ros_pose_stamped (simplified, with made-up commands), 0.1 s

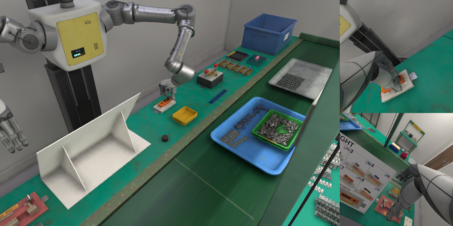R 492 -502 1050, 0 0 -100, 100 0 0, 104, tips 9 -10 133, 25 112 135, 7 113 135, -11 113 131. L 485 222 801, -3 -1 -100, 100 4 -3, 0, tips 18 -40 123, 19 -60 124, 7 -48 69, -11 -46 62. Base. Camera 1193 -588 1552, -51 59 -62, 76 65 0
right_pose: {position: {x: 0.4924, y: -0.5018, z: 1.0496}, orientation: {x: -0.707, y: -0.707, z: -0.001, w: 0.001}}
right_gripper: {position: 0.1037}
right_thumb: {thumb_x: 0.0088, thumb_y: -0.0100, thumb_z: 0.1331}
right_index: {index_x: 0.0249, index_y: 0.1122, index_z: 0.1349}
right_middle: {middle_x: 0.0065, middle_y: 0.1127, middle_z: 0.1353}
right_ring: {ring_x: -0.0114, ring_y: 0.1131, ring_z: 0.1313}
left_pose: {position: {x: 0.4849, y: 0.2218, z: 0.8010}, orientation: {x: -0.692, y: -0.721, z: 0.014, w: 0.010}}
left_gripper: {position: 0.0000}
left_thumb: {thumb_x: 0.0179, thumb_y: -0.0401, thumb_z: 0.1226}
left_index: {index_x: 0.0190, index_y: -0.0596, index_z: 0.1244}
left_middle: {middle_x: 0.0069, middle_y: -0.0482, middle_z: 0.0690}
left_ring: {ring_x: -0.0110, ring_y: -0.0458, ring_z: 0.0619}
base: {forward: 0.0000, left: 0.0000, turn_left: 0.000}

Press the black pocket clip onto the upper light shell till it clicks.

right_pose: {position: {x: 0.4931, y: -0.5016, z: 1.0494}, orientation: {x: -0.707, y: -0.707, z: 0.000, w: 0.001}}
left_pose: {position: {x: 0.4848, y: 0.2216, z: 0.7897}, orientation: {x: -0.693, y: -0.721, z: 0.014, w: 0.010}}
left_thumb: {thumb_x: 0.0209, thumb_y: -0.0641, thumb_z: 0.1113}
left_index: {index_x: 0.0240, index_y: -0.0375, index_z: 0.1105}
left_middle: {middle_x: 0.0068, middle_y: -0.0482, middle_z: 0.0688}
left_ring: {ring_x: -0.0110, ring_y: -0.0462, ring_z: 0.0608}
